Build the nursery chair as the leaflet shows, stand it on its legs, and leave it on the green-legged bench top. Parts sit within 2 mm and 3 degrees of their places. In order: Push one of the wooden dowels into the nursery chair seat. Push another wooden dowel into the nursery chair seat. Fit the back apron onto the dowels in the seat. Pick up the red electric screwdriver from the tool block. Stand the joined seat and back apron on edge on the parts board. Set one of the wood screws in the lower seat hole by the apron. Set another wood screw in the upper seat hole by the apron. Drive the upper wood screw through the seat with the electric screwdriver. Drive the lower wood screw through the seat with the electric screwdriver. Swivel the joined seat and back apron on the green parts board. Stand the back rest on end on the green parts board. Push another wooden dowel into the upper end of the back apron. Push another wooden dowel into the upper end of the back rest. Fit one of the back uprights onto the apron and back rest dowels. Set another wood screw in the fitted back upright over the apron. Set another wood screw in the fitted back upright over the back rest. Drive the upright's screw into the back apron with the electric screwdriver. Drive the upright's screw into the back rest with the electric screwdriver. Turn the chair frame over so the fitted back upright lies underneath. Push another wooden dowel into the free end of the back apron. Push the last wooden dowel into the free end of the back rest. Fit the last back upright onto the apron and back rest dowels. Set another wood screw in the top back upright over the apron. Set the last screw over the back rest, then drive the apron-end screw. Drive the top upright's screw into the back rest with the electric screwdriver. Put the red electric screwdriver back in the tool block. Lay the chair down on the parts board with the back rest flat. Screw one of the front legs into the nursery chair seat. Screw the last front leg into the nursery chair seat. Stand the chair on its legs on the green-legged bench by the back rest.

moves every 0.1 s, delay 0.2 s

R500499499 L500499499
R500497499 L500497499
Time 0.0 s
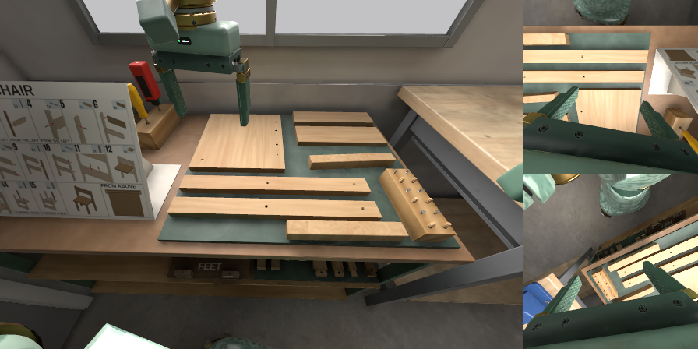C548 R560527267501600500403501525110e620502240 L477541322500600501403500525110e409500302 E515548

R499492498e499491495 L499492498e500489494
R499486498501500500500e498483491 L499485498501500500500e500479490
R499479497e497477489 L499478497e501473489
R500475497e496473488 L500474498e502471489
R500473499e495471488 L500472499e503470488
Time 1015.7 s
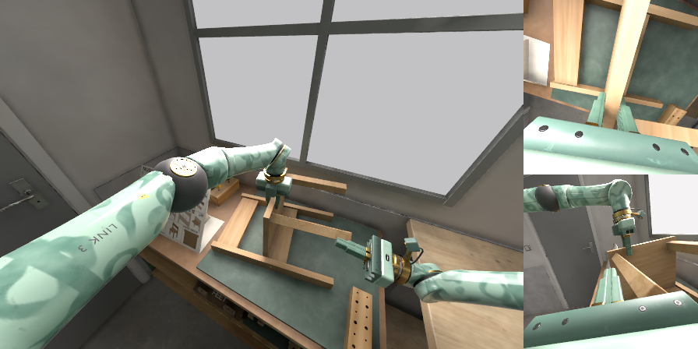C536 R551612320410493544544503590000e627556265 L509618364500600502595500468020e465547307 E503536

hold
hold
R499499500500500500540
R500499500500500500540
R500500500500500500540
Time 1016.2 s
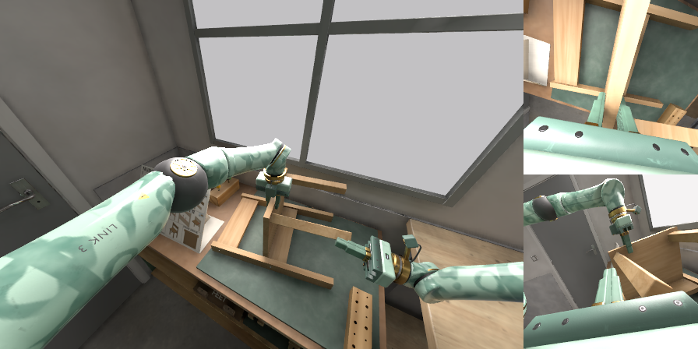C536 R551612320410494544543513589000e625552269 L509618364500600502595500468020e465547307 E503536

R500500500500500500521
hold
hold
R500500499503500498500
R500500499519502490500e506509488
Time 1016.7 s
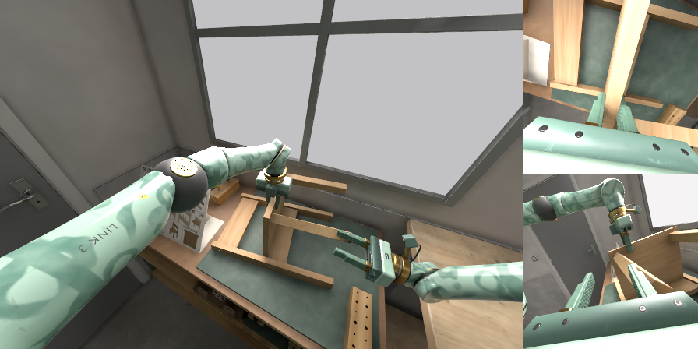C536 R551612320410494544543513589060e625552269 L509618364500600502595500468020e465547307 E503536

R500500499537503481500e510516478
R501500499546504477500e510518476
R501499499548504476500
R500500499548504475500
R500499500548504475500
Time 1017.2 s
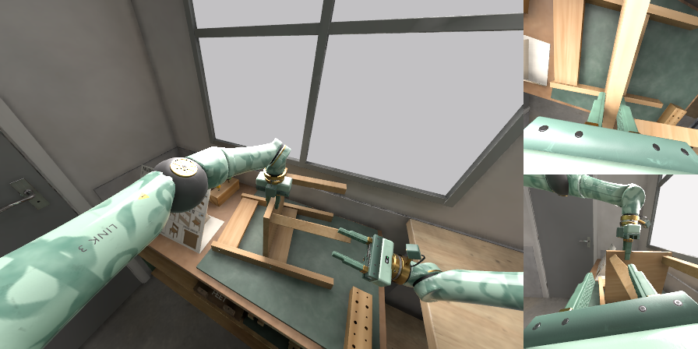C536 R551611320410493544543464583060e628557262 L509618364500600502595500468020e465547307 E503536

R500500499548504475500
R500500499548504475500
R500500499548503475500
R500500500548503475500
R500500500548504476500
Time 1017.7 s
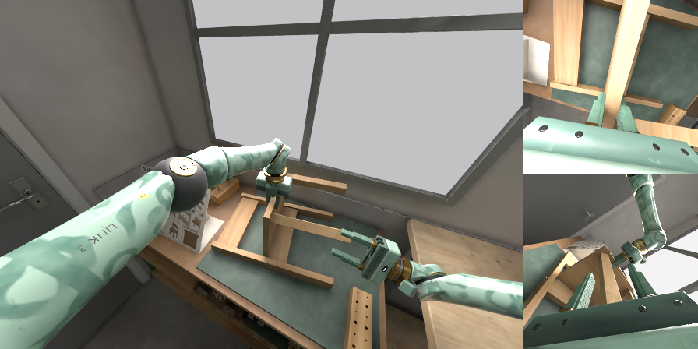C536 R551611320410493544515403516060e630562256 L509618364500600502595500468020e465547307 E503536

R500499499548504476500
R500500499548504475500
R500499500548504475500e500503496
R502494503549504476500
R501490502547504478460
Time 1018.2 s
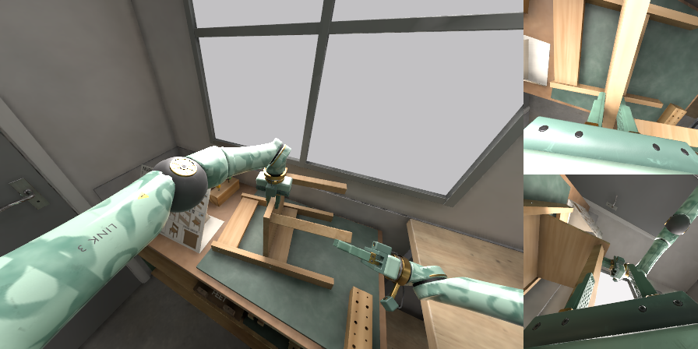C536 R550613319410495543474427437061e631566252 L509618363500600502595500468020e465547307 E503536

R500489501533503486460
R499498499513501494460
R500499500503500499479
hold
hold
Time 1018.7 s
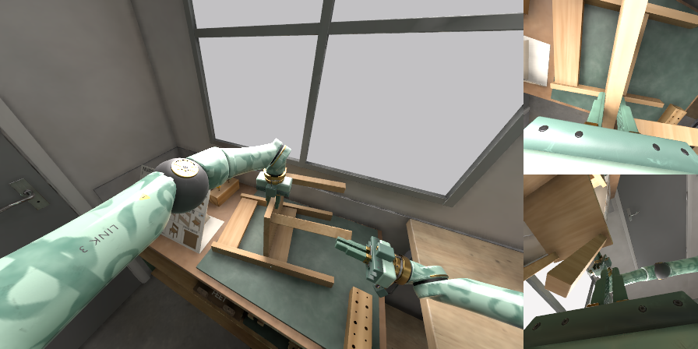C536 R551612320410494544457487411006e631567250 L509619364500600502595500468021e465547307 E503536

R499500499498500501500
R499500499491499505500
R499499499484499508500
R500499499480499510500
R500499499480498510500
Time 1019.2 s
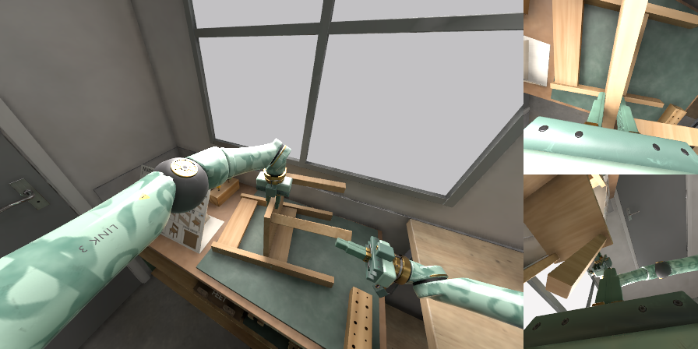C536 R551612320410494544458482411000e630567250 L509619364500600502595500468020e465547307 E503536

R499499499487499507500
hold
hold
R500499499
hold
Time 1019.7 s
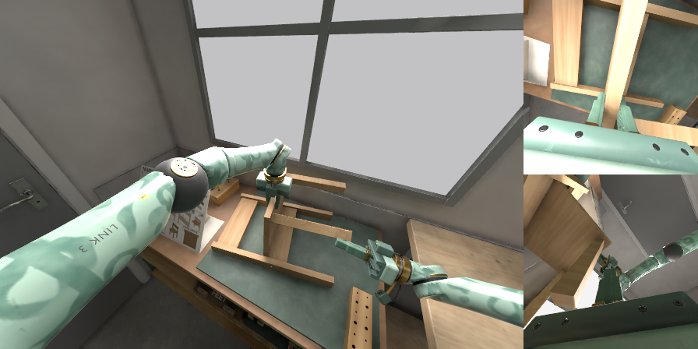C536 R551612320410494544463454419000e631566251 L509619364500600502595500468020e465547307 E503536

hold
R500499499491499505500
R499499499481498510500
R499499499476498512500
R499500499476498512500
R500500499476498512500
R500499499476498512500
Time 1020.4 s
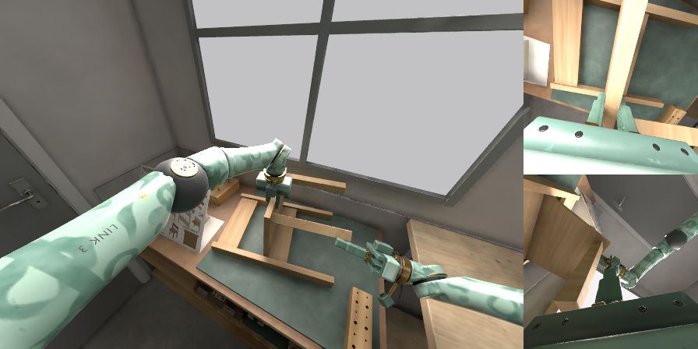C536 R551612320410494544471434431000e631566252 L509619364500600502595500468020e465547307 E503536

R499499499476498512500
R499499499478498512500e499495507
R499499499486499508500
R500499500
hold
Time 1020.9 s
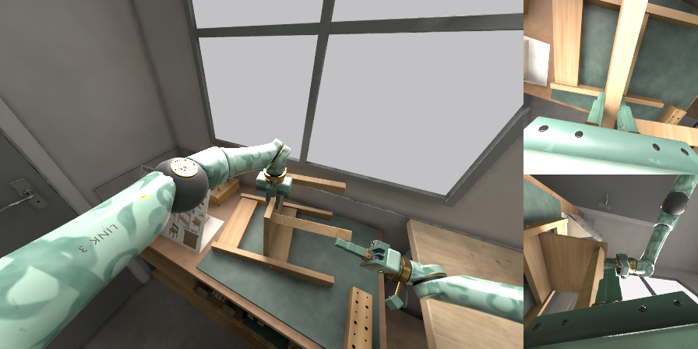C536 R550612320410494543490407466000e630564254 L509618364500600502595500468020e465547307 E503536

hold
R499499499491499504500
R499499499481498510500
R500499499476498512500
R500499499476498512500
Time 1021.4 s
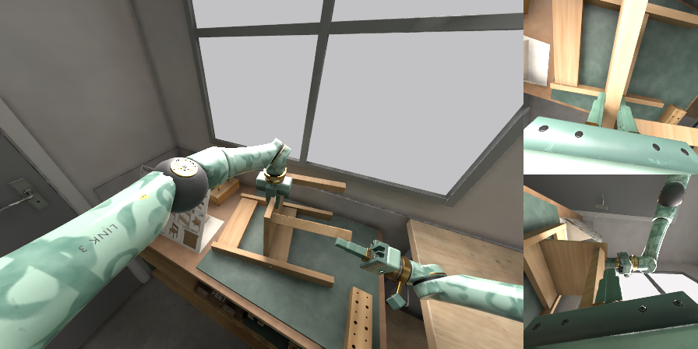C536 R551612320410494543495403475000e630563255 L509618364500600502595500468020e465547307 E503536

R500500499476498512500
R499499499477499512500
R499499499477499512500
R499499499478498511500
R500499499486498507500
